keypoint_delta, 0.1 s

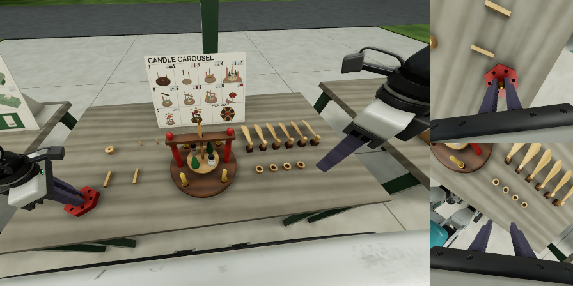R 276 293 182, 0 100 0, 81 0 58, 45. L -436 465 145, 0 100 0, 62 0 -79, 17. Base. Head -6 52. Camera 500, 0 78 62, 100 0 0

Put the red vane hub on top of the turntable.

R500500500 L503487501490500513510500487 B500500500
